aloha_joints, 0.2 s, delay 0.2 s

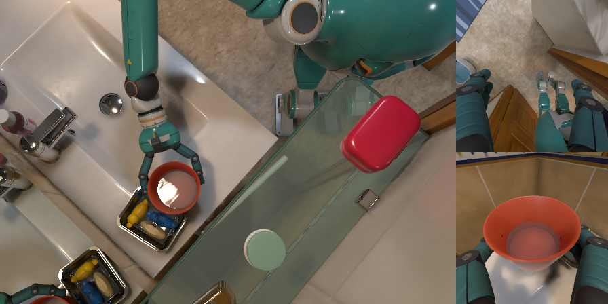R joints 88 143 -104 123 42 23 139, 407 -511 965, 88 22 -41, 25 -97 2, 98, tips 0 -58 146, 12 60 147, -12 55 147. L joints 141 80 -92 101 -62 98 -39, 474 242 1073, 0 0 -100, 0 -100 0, 126, tips 0 75 145, 12 -74 147, -12 -74 147. Torso joints 396. Camera 508 -400 1935, -17 1 -98, 5 100 0
[2.468, 1.394, -1.599, 1.764, -1.085, 1.705, -0.682, 1.00, 0.000, 0.075, 0.145, 0.012, -0.074, 0.147, -0.012, -0.074, 0.147, 1.538, 2.497, -1.814, 2.145, 0.729, 0.395, 2.429, 0.78, 0.000, -0.058, 0.146, 0.012, 0.060, 0.147, -0.012, 0.055, 0.147, 0.396]

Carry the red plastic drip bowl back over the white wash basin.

[2.468, 1.395, -1.599, 1.765, -1.085, 1.705, -0.682, 1.00, 0.000, 0.075, 0.145, 0.012, -0.074, 0.147, -0.012, -0.074, 0.147, 1.463, 2.555, -1.606, 2.332, 0.874, -0.013, 2.517, 0.66, 0.000, -0.036, 0.146, 0.012, 0.044, 0.149, -0.012, 0.037, 0.147, 0.396]
